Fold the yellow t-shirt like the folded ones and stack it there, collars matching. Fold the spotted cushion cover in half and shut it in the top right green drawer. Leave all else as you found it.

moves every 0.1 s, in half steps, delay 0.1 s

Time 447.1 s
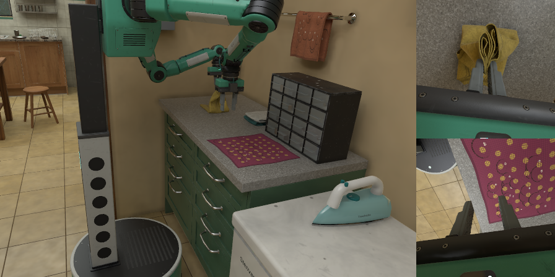C522 R525596576500600500594500534040e538497495 L518608714506599486408500461008e431581692

L486514529480500490500
L482520539478500489500
L481522540478500489500
L480524537480500490500
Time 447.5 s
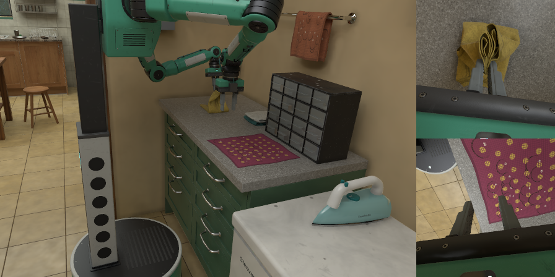C522 R525596576500600500594500534040e538497495 L516612720512596473408500460008e428581694

L481526536480500490500
L482528531480500490500
L484530528480500490500
L487532525480500490500
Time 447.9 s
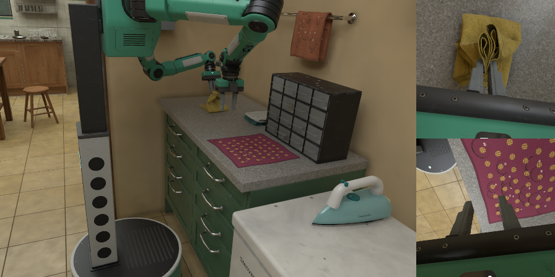C522 R525596576500600500594500534040e538497495 L512618728518589458408500460008e426580697

L488534523479500492500
L490534517481500491500
L493534512481500491500
L492538507480500490500
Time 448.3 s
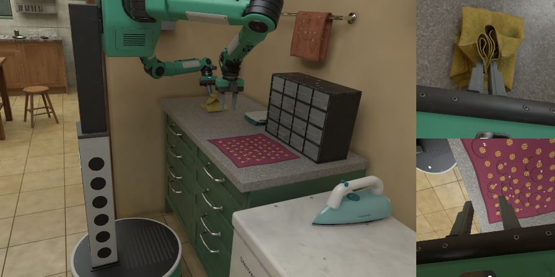C522 R525596576500600500594500534040e538497495 L510626733524580445408500461008e427578700

L496534505481500491500
L496520502489500495500
L497506500
hold
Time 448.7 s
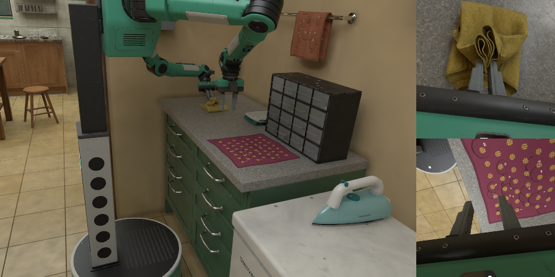C522 R525596576500600500594500534040e538497495 L510632734527572436408500461008e430575703

hold
hold
hold
L496498502498500499500
L495500506496500499500
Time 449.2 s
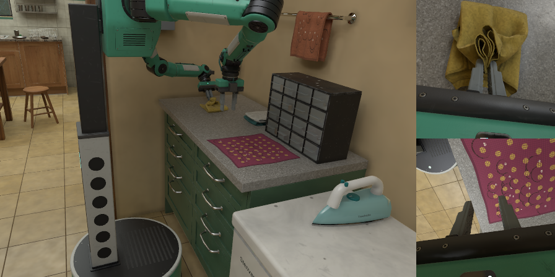C522 R525596576500600500594500534040e538497495 L510632734527572436408500461008e430575703

L493500510496500499500
L493500510497500498504
L494500505
L496500502500500500513
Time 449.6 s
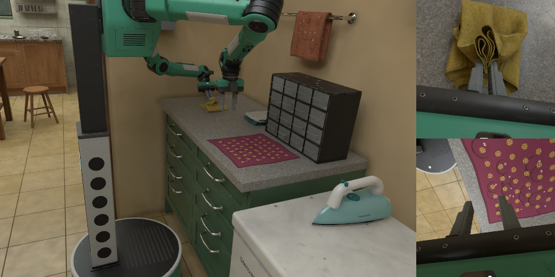C522 R525596576500600500594500534040e538497495 L509633736528570434408500461012e431574705

hold
L498498499500500500512
L497496500
L497496500500500500513
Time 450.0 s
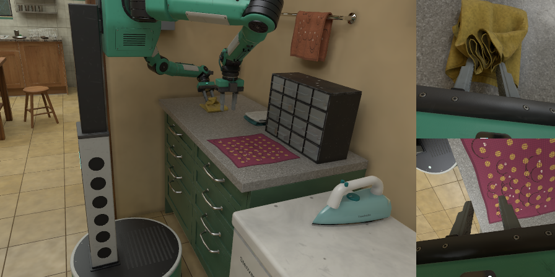C522 R525596576500600500594500534040e538497495 L508633736528570434408500461037e431573706

L497498500
L496498502
L494494508506500502500
L491490516512500504500
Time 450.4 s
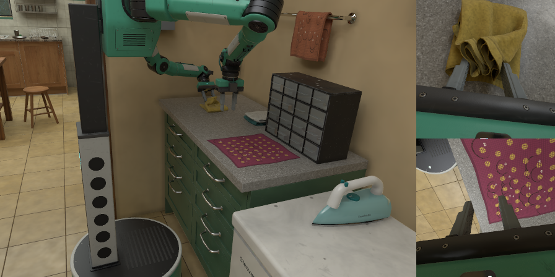C522 R525596576500600500594500534040e538497495 L508633737528570434408500461050e431573706

L489488519515500506500
L489486519515500506500
L490488517515500506500
L490488517515500506500
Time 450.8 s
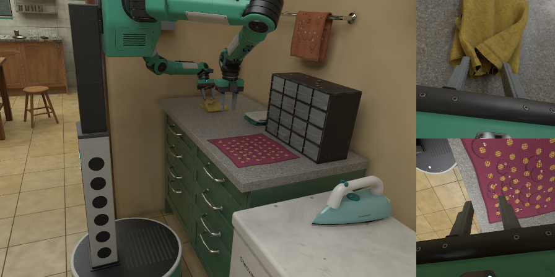C522 R525596576500600500594500534040e538497495 L507631741525577442408500461050e428574707

L489488519515500506500
L490486517514500508496e500500500
L493480510519500509500
L497470500523500509496
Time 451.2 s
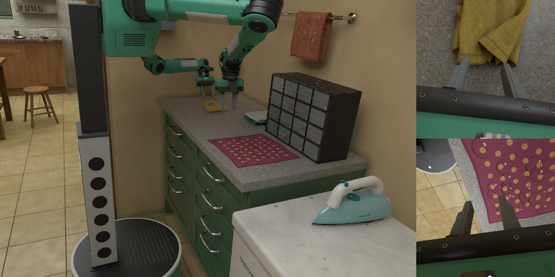C522 R525596576500600500594500534040e538497495 L505629745521585451408500461047e426574707

L497466498523500509500
L498466499523500509497
L498466499523500512500
L498468499522500511500
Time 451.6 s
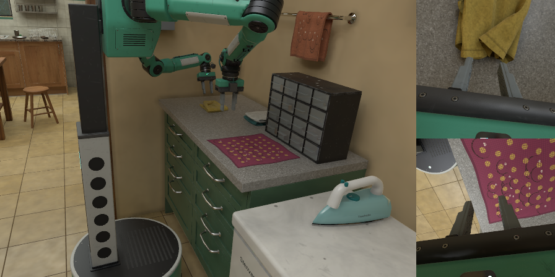C522 R525596576500600500594500534040e538497495 L505622745515593467408500460040e423576706

L498480499514500505500
hold
hold
hold
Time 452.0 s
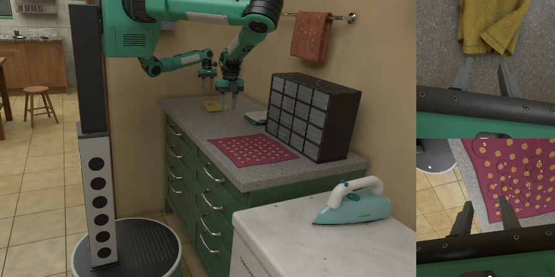C522 R525596576500600500594500534040e538497495 L505618745510597477408500460040e422577706

hold
hold
L499498502
hold
hold
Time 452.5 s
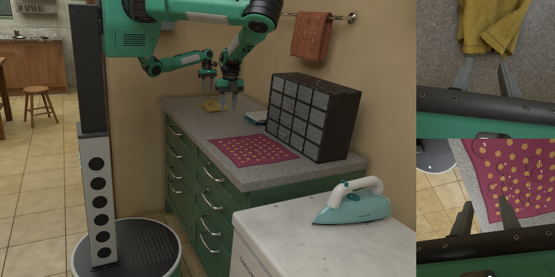C522 R525596576500600500594500534040e538497495 L505618745510597477408500460040e422576706

hold
L498500496500492503500
L499502494500484503503
L502502494500482503500
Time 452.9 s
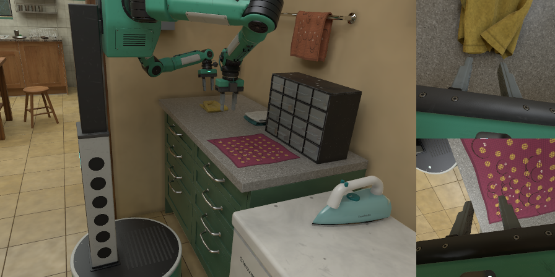C522 R525596576500600500594500534040e538497495 L505619745510597477410499457041e423577706

L502502494502480504500
L502502494502476504500
L500504493502472504504
L500502493504470505500
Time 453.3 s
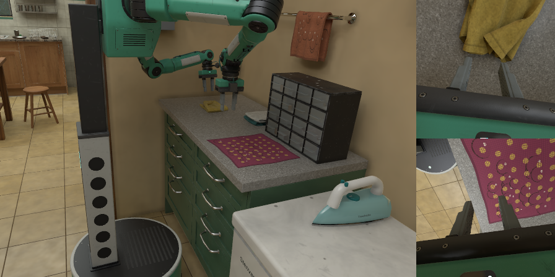C522 R525596576500600500594500534040e538497495 L506619744511597480418497442047e423578703

L500504493504470505500
L501504491502468507500
L503504492502466507505
L503504492504466505500e519506474
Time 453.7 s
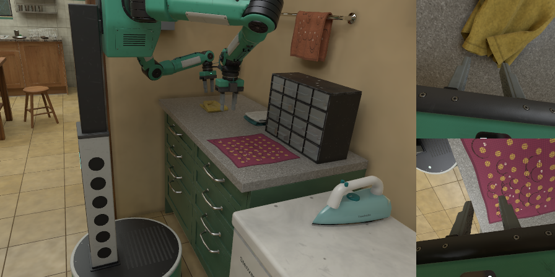C522 R525596576500600500594500534040e538497495 L506621743511598485435496424052e424580699

L503506490504466505500
L501506491502464507500
L501504491502462507505
L501504491502462507500
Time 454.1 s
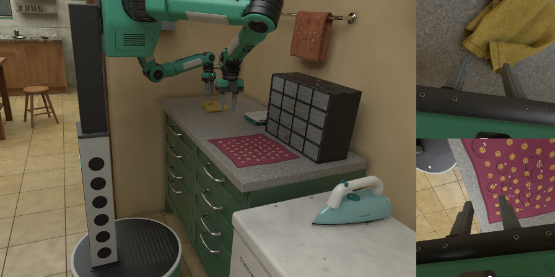C522 R525596576500600500594500534040e538497495 L507622741509599490458495410057e426582694

L501504491502464507500
L502504494504466505500
L501504491504466505504
L501504491502466507500
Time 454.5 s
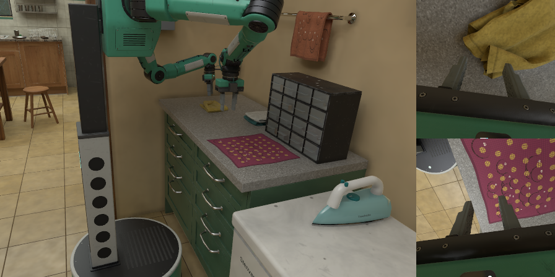C522 R525596576500600500594500534040e538497495 L508623740507600495484496401061e429583689

L501504491502468507500
L499504494504472505500
L499504494502474504504
L499502494502474504500
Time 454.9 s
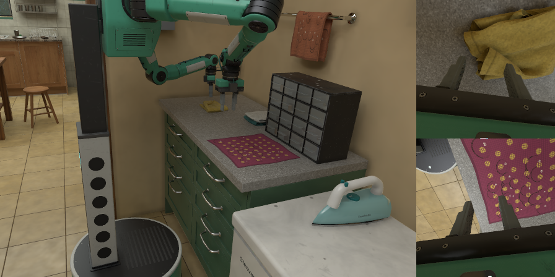C522 R525596576500600500594500534040e538497495 L508625738503600498507498400065e432583685

L499502494502476504500
L500502493502480504500
L499502494500484503500
hold
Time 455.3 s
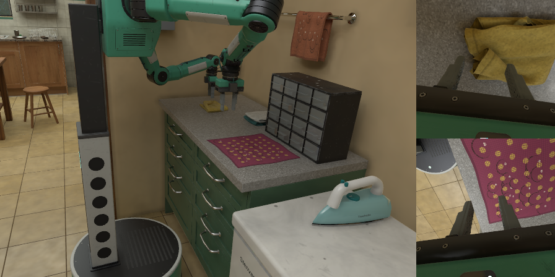C522 R525596576500600500594500534040e538497495 L509625737501600500524500403065e434584682

hold
L497498500500500500500
hold
L498500499
L497508498
L498518496502500501497
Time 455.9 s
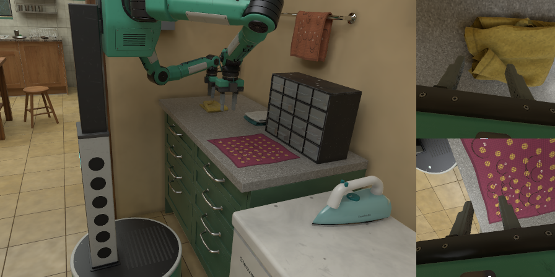C522 R525596576500600500594500534040e538497495 L509626736500600500526500403065e435583681

L496522495
L496522495
L499522494
L499522494
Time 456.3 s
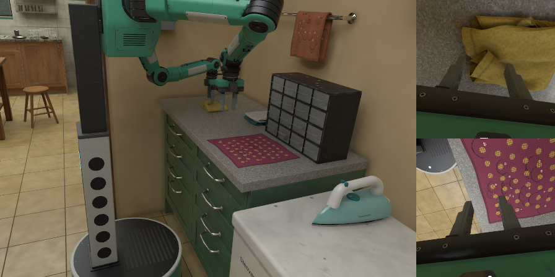C522 R525596576500600500594500534040e538497495 L509630736500600500526500403062e434584681

L496522495
L498520496500500500497
L498512496
hold
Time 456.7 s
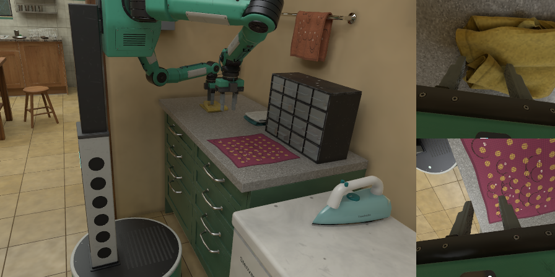C522 R525596576500600500594500534040e538497495 L509635735499600500526500403059e433585680

hold
L499498502500500500490
hold
hold
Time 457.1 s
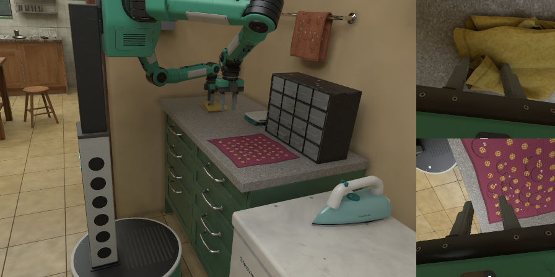C522 R525596576500600500594500534040e538497495 L509636734499600500526500403049e433585680

hold
L498498499500500500490
hold
hold
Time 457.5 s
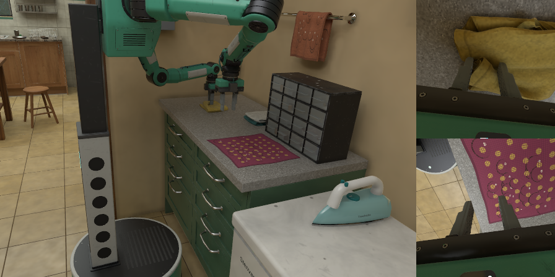C522 R525596576500600500594500534040e538497495 L509636734499600500526500403039e434584680

L497498500
L497498500501500498490
hold
hold
hold
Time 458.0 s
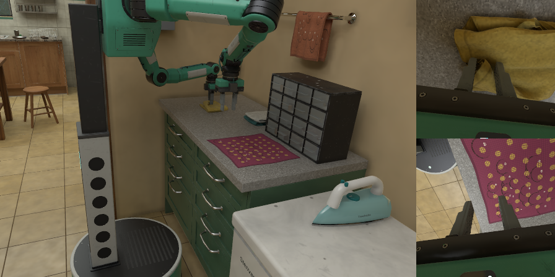C522 R525596576500600500594500534040e538497495 L509636735500600501526501403029e433585680

L498498499500500500490
hold
hold
hold
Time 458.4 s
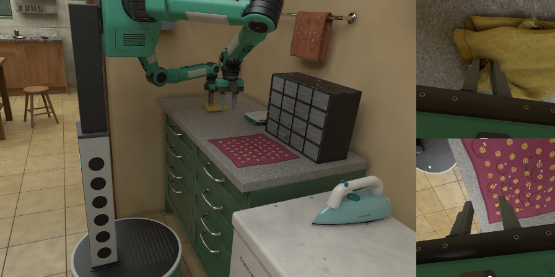C522 R525596576500600500594500534040e538497495 L509636734500600501526501403019e433585680

L497498500500500500490
hold
hold
hold
L497500500498500499495
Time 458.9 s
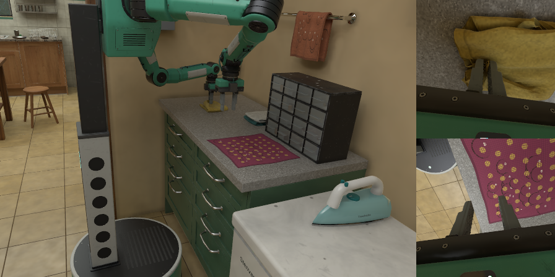C522 R525596576500600500594500534040e538497495 L509636734499600501526501403008e433585680

hold
hold
hold
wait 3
L496488502502500497500
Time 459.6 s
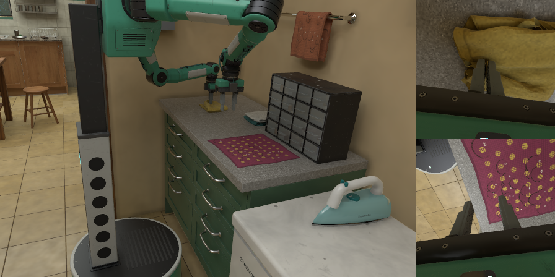C522 R525596576500600500594500534040e538497495 L509636734500600500526500403004e433585680

L495480504505500494500
L493476502504498491500
L493476502503498492500
L492476504503500492500e497506490
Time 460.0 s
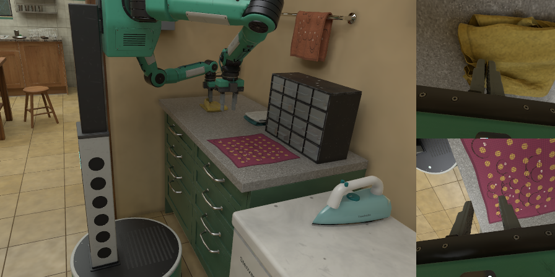C522 R525596576500600500594500534040e538497495 L508632735505600503527501404004e431586679

L492478504504500491500e493506490
L488482503508500486500
L481482506509500481500
L476482505508500479500
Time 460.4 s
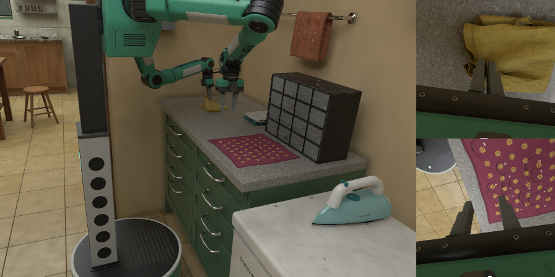C522 R525596576500600500594500534040e538497495 L506628736514599507527503404004e428588676

L478484504508500479500
L480494500509500481500
L483502500509500481500
L481506499507500483500
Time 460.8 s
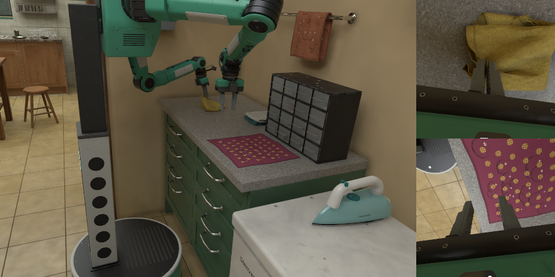C522 R525596576500600500594500534040e538497495 L502626736528595512527504404004e418591671

L480508497507500483500
L481508499507500483500
L481506499507500483500
L482508497507500483500
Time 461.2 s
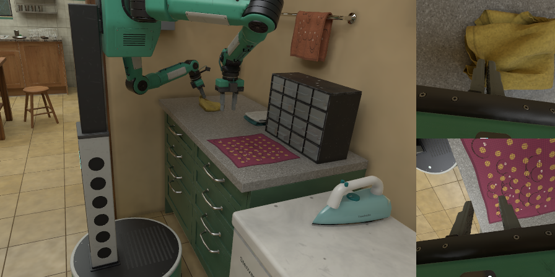C522 R525596576500600500594500534040e538497495 L499627736540590517528506404004e410594665

L484514498508500486500
L487516498508500486500
L487516498506498485500
L486516495506500485500
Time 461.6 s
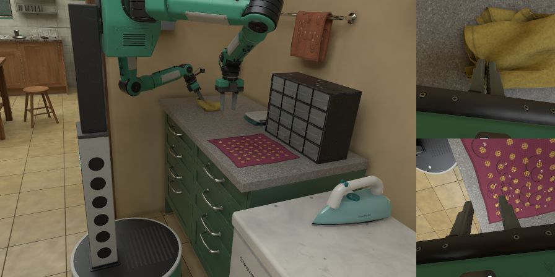C522 R525596576500600500594500534040e538497495 L496631736550584522529508405004e402595660

L486514495507500488500
L490508497
L494502501502500497500
hold
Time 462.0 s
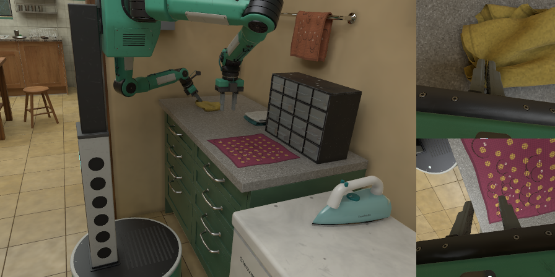C522 R525596576500600500594500534040e538497495 L494633735556579525529509405004e397595656

hold
hold
L500488497504508505500
L503478492507516510500
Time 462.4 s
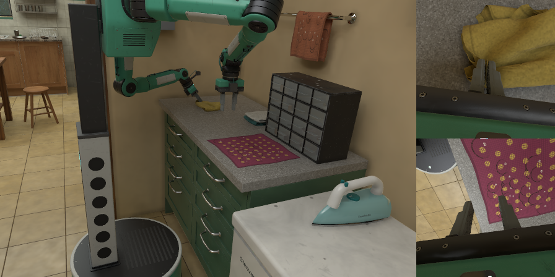C522 R525596576500600500594500534040e538497495 L494633735556579525529509405004e396595656

L505474494509520511500
L505474494509522511500e503498527
L505474494509522514500
L505474494511520513500
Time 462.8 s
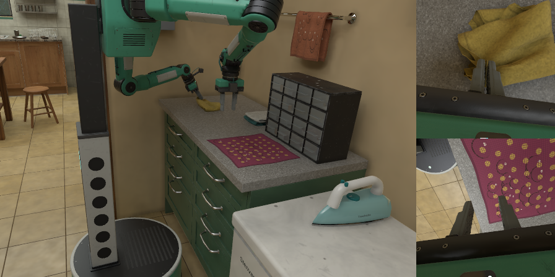C522 R525596576500600500594500534040e538497495 L495628733553582522512518402004e395595661

L505472494509520511500
L503474492509522511500
L503474492511522513500
L503476492509522511500
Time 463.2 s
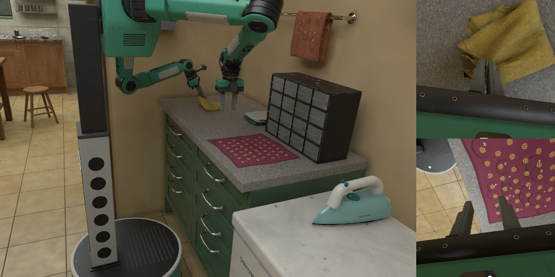C522 R525596576500600500594500534040e538497495 L496622732548585520495526403004e395594668

L505478489509522511500
L506480485509524511500
L506482482506524512500
L506484482506524512500
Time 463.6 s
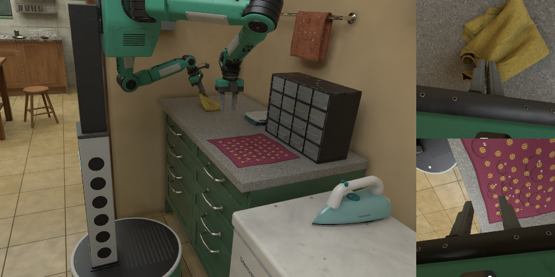C522 R525596576500600500594500534040e538497495 L498618729543588518476531408004e395593675

L506484482507526510500
L506484482507526510500
L506484482506524512500e514494525
L506482482506524512500e516494522
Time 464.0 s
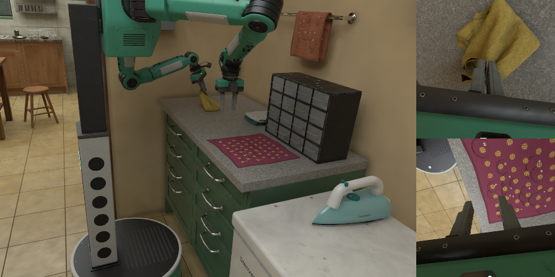C522 R525596576500600500594500534040e538497495 L500615725539591515457532416004e396591681

L506482482507524510500
L506482482507524510500
L505484484509526511500
L505484484507526510500
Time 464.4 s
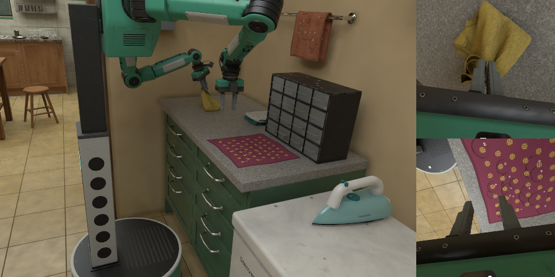C522 R525596576500600500594500534040e538497495 L501611722534593514440533427004e398589686

L508488479505526511500
L509492474505528511500
L510492473506530509500
L509492474507530508500
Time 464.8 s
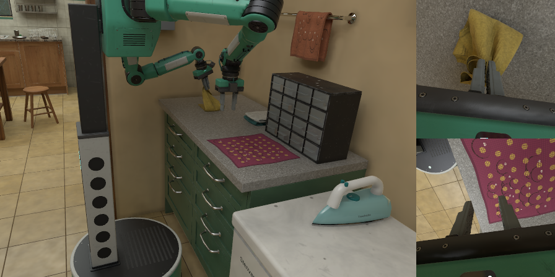C522 R525596576500600500594500534040e538497495 L503609717529595512424530442004e401587692

L509492474504530508500
L510492473504530508500
L510492473506530509500e523492512
L509492474506530509500
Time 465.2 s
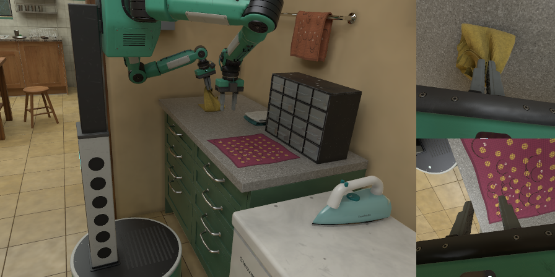C522 R525596576500600500594500534040e538497495 L506608711525596510411527463004e403585696

L509494474504530508500
L509492474504530508500
L510492473506530509500
L509492474505526506500
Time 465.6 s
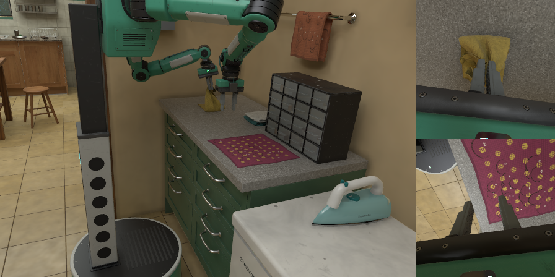C522 R525596576500600500594500534040e538497495 L508607705521597508404522484004e408583699

L503496485502516504500
L499496494
L498498499500502500500
L497498500
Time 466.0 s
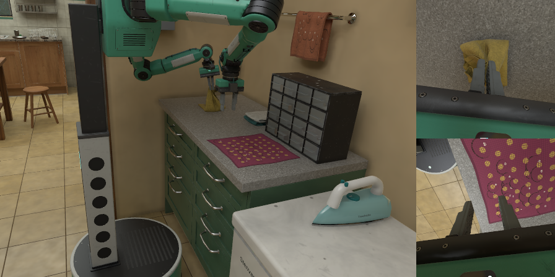C522 R525596576500600500594500534040e538497495 L509606703519598508402519494004e410582701

hold
hold
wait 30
L512504484500508503500
L525510469502514504500
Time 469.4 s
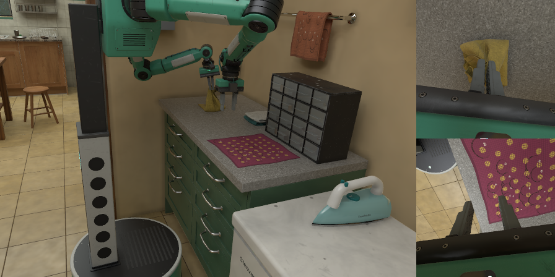C522 R525596576500600500594500534040e538497495 L509606703519598508402519495004e410582701

L530512462502518504500
L530512462501518506500
L528512461501518506500e541500485
L530512462502518504500e540500482
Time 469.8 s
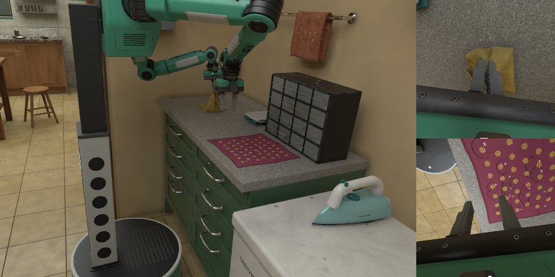C522 R525596576500600500594500534040e538497495 L516609696516598507401515507004e417581700

L529512464502518504500
L526512464499518504500
L521516464499516504500
L518518466499512504500
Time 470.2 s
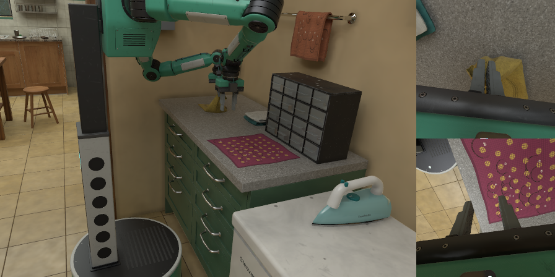C522 R525596576500600500594500534040e538497495 L522612687513599506403512520004e425581697

L515520466499512504500
L515520469499512504500
L516522467499512504500
L515522466499512504500
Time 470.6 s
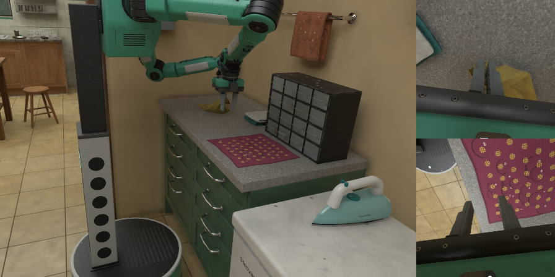C522 R525596576500600500594500534040e538497495 L526617680510599505405508529004e431580694

L514520468499512504500
L514522468498512503500
L502528470496514505500
L490534470497514508500
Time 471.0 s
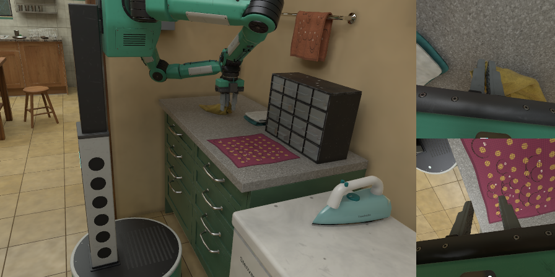C522 R525596576500600500594500534040e538497495 L530622673507600503407505537004e436580690

L485538469497516508500
L486538472497516508500e504506481
L479534477498514506500
L476528482499510502500
